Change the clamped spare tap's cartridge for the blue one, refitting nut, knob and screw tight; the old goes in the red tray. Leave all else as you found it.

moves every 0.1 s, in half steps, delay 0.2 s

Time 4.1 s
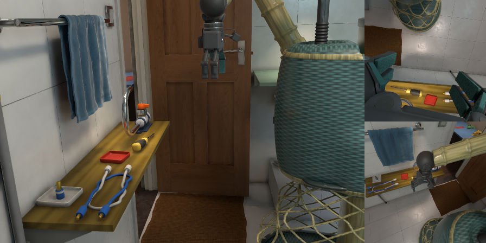C516 R528543549501600500470500405112e576450654

hold
B501500505
B503500518
B506500535
R498502496 B508500549
B510501559
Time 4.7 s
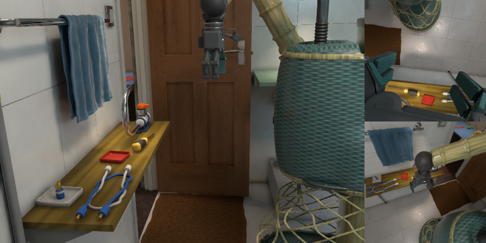C516 R528543543501600500475500403112e570450651

B511501565
B511501565
B510501559
B509500550
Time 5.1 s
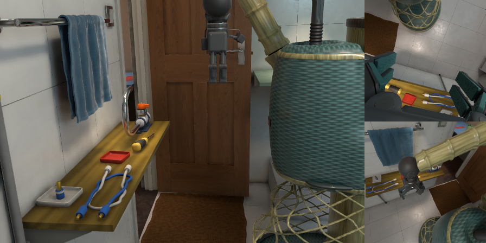C516 R530543526501600500492500400112e556450641

B506500536
B503500521
R501498503
hold
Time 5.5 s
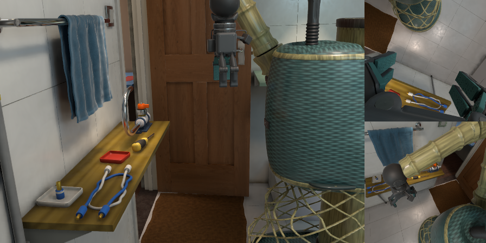C516 R534543513501600501506501400112e541450628

hold
hold
hold
E492506
E468525
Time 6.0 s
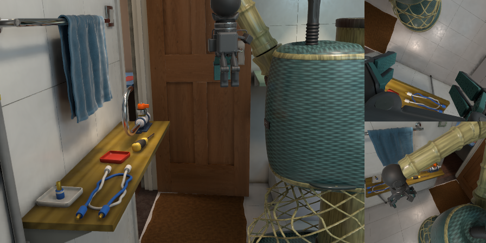C516 R534543513501600500506500400112e541450628

E434550
E404573
E388585
E391583
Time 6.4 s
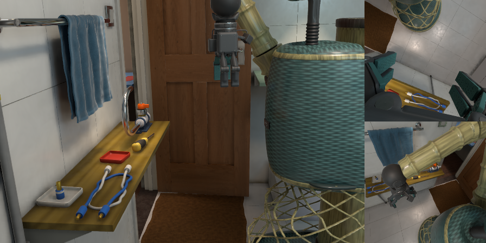C516 R534543513501600500506500400112e541450628

E412566
E447540
hold
hold
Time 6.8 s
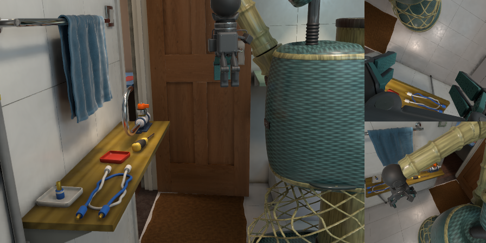C516 R534543513501600500506500400112e541450628

hold
hold
hold
hold
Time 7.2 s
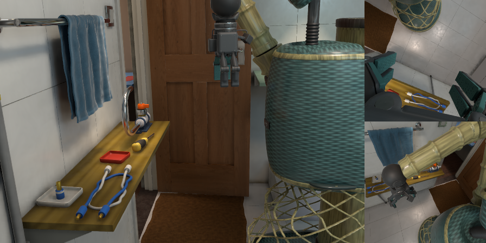C516 R534543513501600500506500400112e541450628

R490506507501496496500
R476516517504488491500
R457528531508480485500
R443538541511474480460e417560522
R433546551514470475460
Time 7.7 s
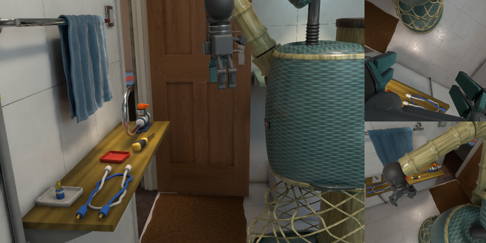C516 R528546517507600504515503401112e534455631

R426550555516466475460
R428548554518464476460e423570506
R428546554519466478464e431566499
R426548555521466477500e441562492
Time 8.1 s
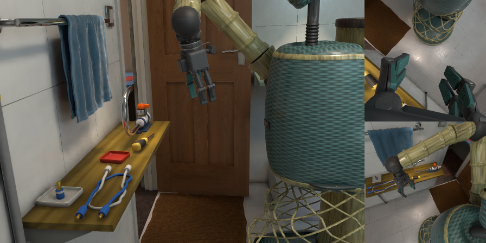C516 R515555527522596516537507407061e519467634

R426548555524466481500e449558483
R428546554524466483500e456552477
R426546555525464485500e475528465
R424546555527464486500e504492441
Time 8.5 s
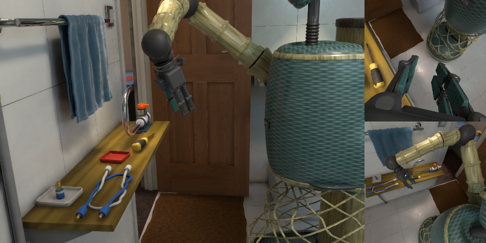C516 R496567541531586540564512424040e503484632

R426544555530464487500e522470419
R426542555528464490500e532464408
R422542556529464492500e536468400
R426538553527466494500e540474393
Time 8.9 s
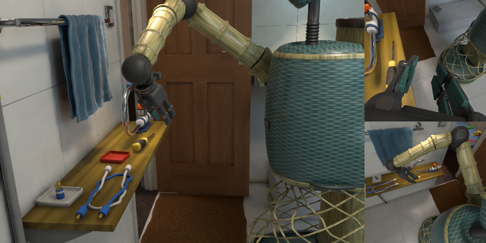C516 R480578553526573563583516447040e505481617

R434534546526468497500e529488406
R450524535520474498500e511502445
R467516522513484501500
R484506511505492503500
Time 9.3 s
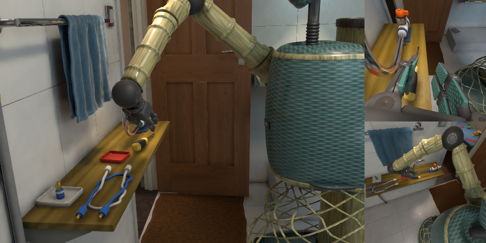C516 R466586563514558580593519470040e509480599

R496500501
R500498500501498502500
hold
R499500498
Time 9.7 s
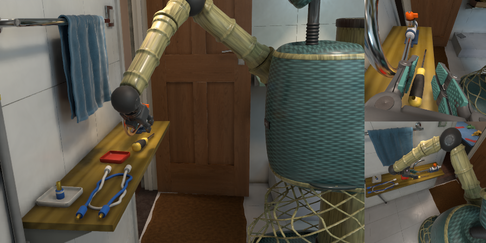C516 R464587564511557582594521474040e509480598

R499508498
R499518498
R496532499
R494542502
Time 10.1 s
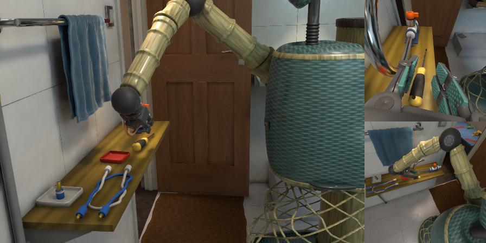C516 R464588564510557582594521474040e509480598

R492546509e480526497
R491544513e478526504
R494536514e485520504
R497526511e490514503
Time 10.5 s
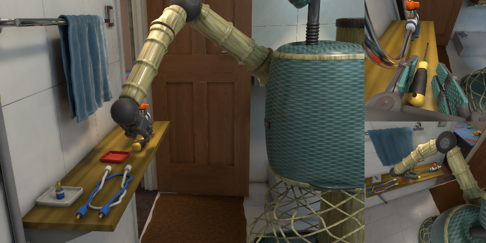C516 R462599566511556582594521474040e504487596

R498516507
R497508503
R500504500
hold
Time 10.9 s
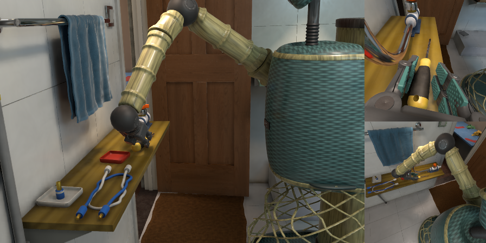C516 R461603567511556582594521474040e503489596

hold
R500502500
R500498500
R502498499
R502498499500500500460
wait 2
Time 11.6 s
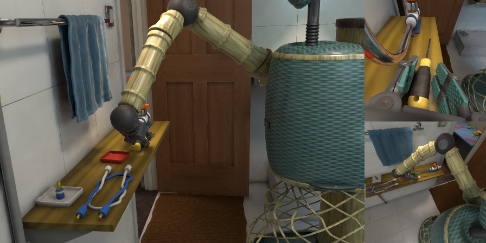C516 R461603567510556582594521474040e503489596

hold
hold
R502492499
R506480500
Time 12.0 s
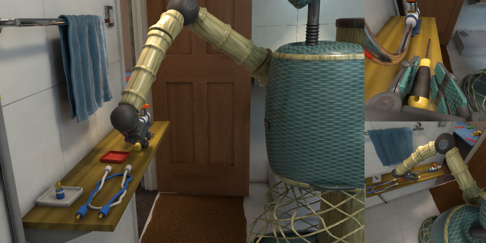C516 R461603567511556582594520474034e503489596

R517462510
R528446523e525456530
R536436539e532444547
R539434555e539440557
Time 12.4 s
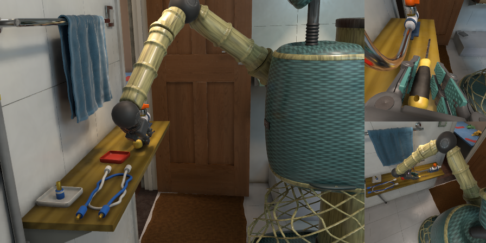C516 R464597569510557582594521474034e507482600

R537432564e544440564
R530430568500502500500e545444570
R524430568494508502500e546448580
R518436563487518504500e545456591
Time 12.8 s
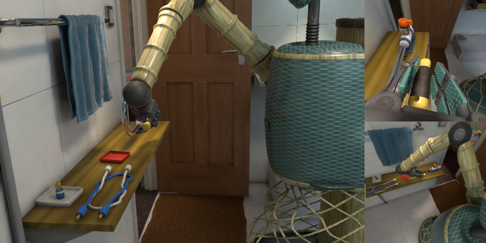C516 R472582581510557582594521474034e517469614

R512444557476530511500e543464604
R506452548467540516500e544474614
R502460541462546521500e546480616
R500466535464548525500e549484613
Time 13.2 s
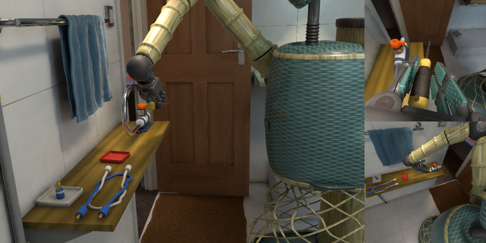C516 R475569595519569570587522455034e527460637

R497468532465550529500e558484606
R494468531465550531500e566486598
R492466531470548534500e574486591
R490466532474548539500e579484579
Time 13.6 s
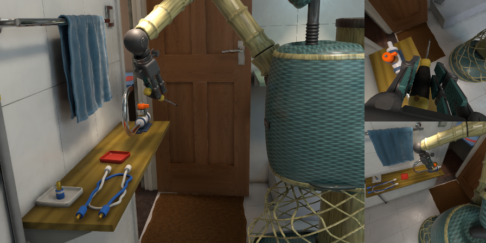C516 R474561603523589539559519421034e540457661

R489466532479548542500e588480566
R487464533481548543500
R485466534486548544500
R485464534492548544500
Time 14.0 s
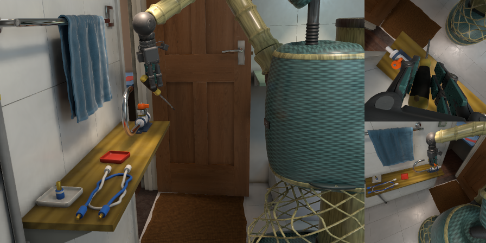C516 R472555609508598517525515404034e553454673

R483464534496548545500e580474502
R481464535500548544500e546506543
R478468538504546543500e515526560
R475472534505542540500e503522545
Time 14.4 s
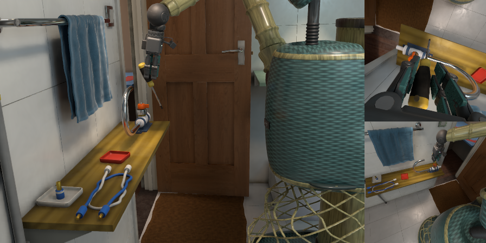C516 R468546618475596512479507402034e574450681

R481476522505532532500e502510520
R491482511506522521500e499502504
R496492507
R497498503501504504500
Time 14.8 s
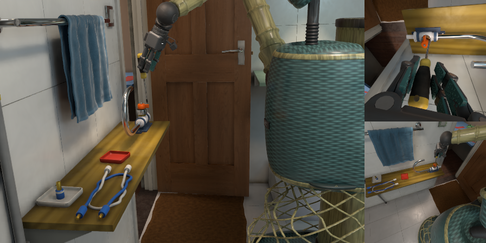C516 R464540624456586525452500412034e575453687

hold
hold
hold
hold
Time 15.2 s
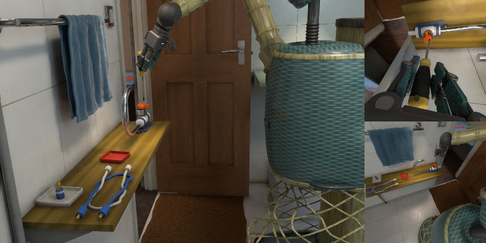C516 R463540625454585527449499414034e575452687

hold
hold
R501498498
hold
hold
R499500498
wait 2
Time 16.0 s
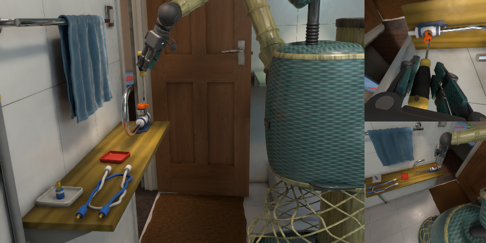C516 R463540625454585527449500414034e575452686

R499500502e493508512
R495502506e486518523
R489506512e481522528
R484508517e479524529
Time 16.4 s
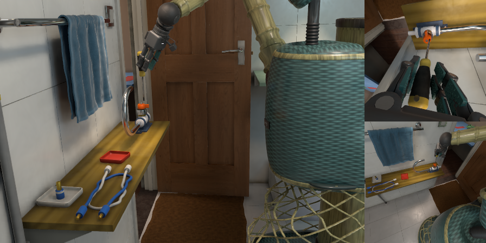C516 R463540625454585527449500414034e573454689

R486508517e481524528
R489510513e483524526
R493510506e484524523
R496510501e483522521
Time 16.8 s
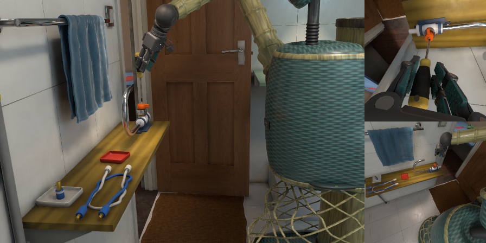C516 R460542629454585527449500414034e569459695

R500510500e485518519
R500510500498500501500e485520519
R500510500e487520518
Re484520517
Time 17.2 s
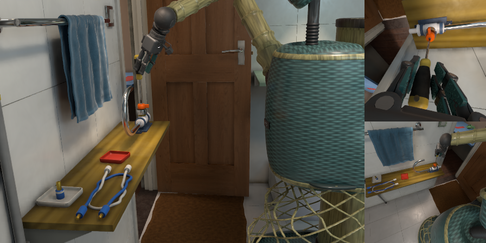C516 R459544629454585527449500414034e566463698

R498512499e487518514
hold
R498512501498500499500
hold
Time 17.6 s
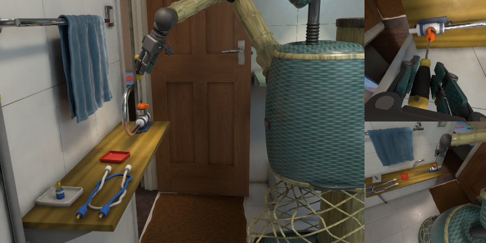C516 R460544629454584528449500414034e564466701

hold
R498510501498494499500e493520521
R499510502498486499500e493538542
R500510506498472499500e490568572
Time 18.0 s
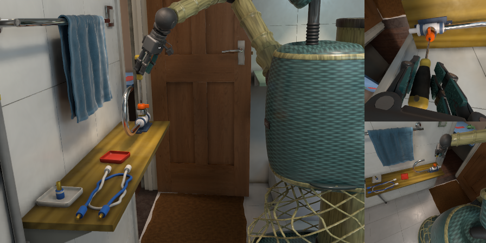C516 R460544629453584527450500413034e564467702

R500510508498460499500e486600596
R499510511498454499500e486620602
R499510513498452499500e496612588
R499510511498450499500e510590570
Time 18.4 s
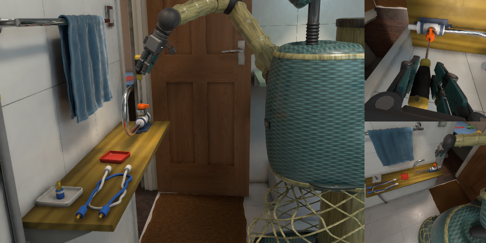C516 R460544631448584514474500403034e562485720

R499510511498450499500
R496510509500450500500
R495510510500450500500
R495510510500452500500
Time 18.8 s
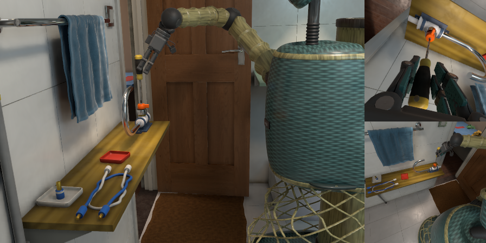C516 R460544634447585493511499401034e565502732

R494510508500452500500e504554528
R493510506502450499500e500548523
R492510507502450499500e497542518
R492510507501454502500
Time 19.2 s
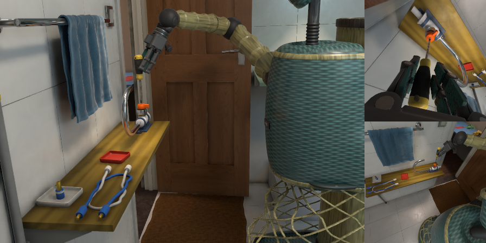C516 R460544636453585476542499409034e567511738

R492510507501458502500
R493510504502466501500
R494510500502478501500
R496510499502490501500
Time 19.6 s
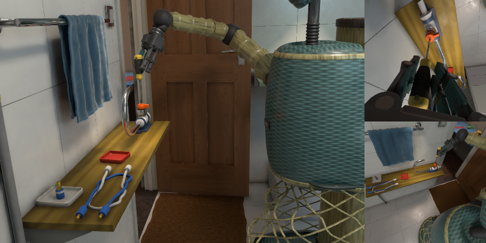C516 R459544638464585460572498431034e566519741

R495510497502496501500
hold
hold
R499506496
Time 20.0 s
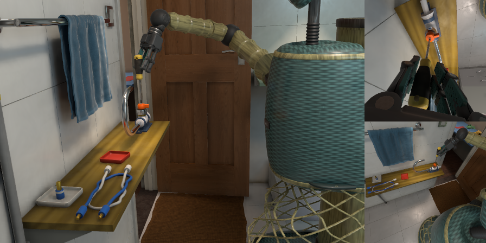C516 R458544638467585459575498434034e566519741

R503500495
R501496496
R501490496
R504482493504500499500
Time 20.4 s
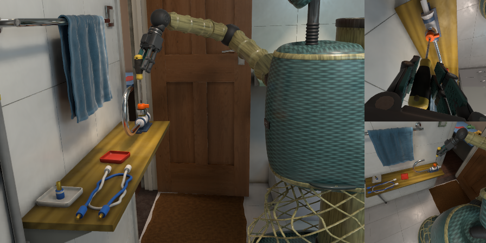C516 R458543637466585459575499434034e566519741

R509480489509498495500
R518492474524496489500
R524508460538494481500e449420440
R529522448549492475500e429412421
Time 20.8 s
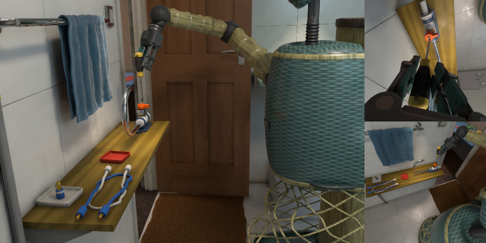C516 R460541635470590467576501436034e563511736

R529530442555490474500e422404402
R527534442557490473500e421400385
R525536443557490473500e422408373
R521536444555490476500e423418364
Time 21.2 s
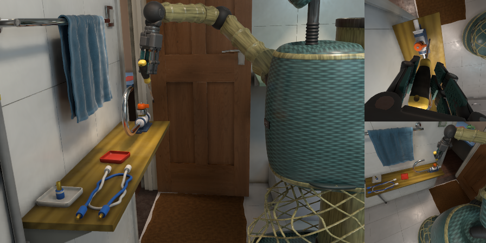C516 R467547623490599503582510443034e547491716

R518538447556490478500e425430357
R514536448557490479500e425444349
R512538447557492479500e425460343
R509540445555492482500e429474340
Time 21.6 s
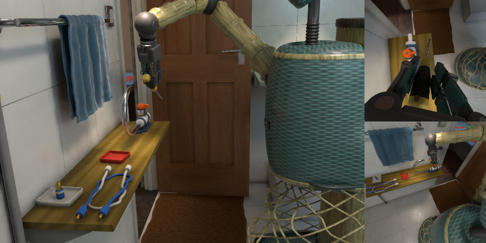C516 R471555611505589545588517456034e531475685

R504546441552490485500e430490337
R501552433546492487500e430508339
R497560426533494491500e437526360
R490566424519496494500e447536382
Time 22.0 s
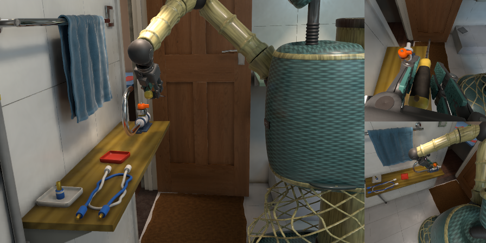C516 R472566598511564576593521469034e515473650

R487568427e473518377
R483570426e498498357
R477568428e514496346
R472568431e506514363
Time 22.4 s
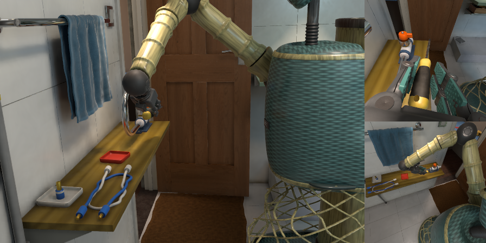C516 R470580583512556582594520473034e508478629

R469566444e487536410
R471562458e474548445
R481552476e475542470
R489538491e482530487
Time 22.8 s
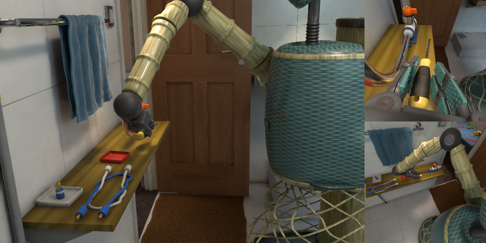C516 R463597568511557582594520473034e506484598

R494522500e488518495
R496512501500500500500e493510498
hold
R500502500500500500510
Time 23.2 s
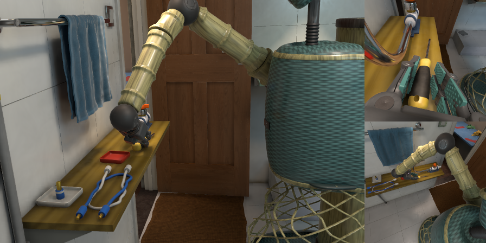C516 R461603567511557582594520473034e504488596

R500502500500500500509
hold
hold
hold
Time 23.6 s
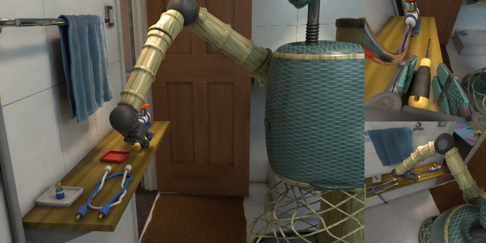C516 R461603567511556582594521473043e503489595

hold
R503490495
R505478490
R509456487496500501500
R514440492492502502477e524460526
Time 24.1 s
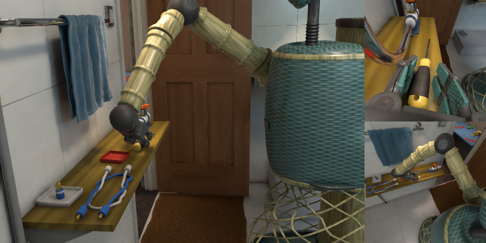C516 R462601566511556582594521473043e504487595

R522430512482506503500e529444564
R526428532472512504500e540430597
R527428550461522509500e554422622
R527434559454534513500
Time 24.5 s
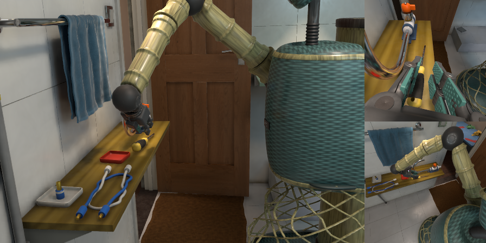C516 R466586568513567573592519466020e511475608

R525442566451550518500
R520450569451566525500
R514456569454578530500e581466664
R509464566460588534500e590470645
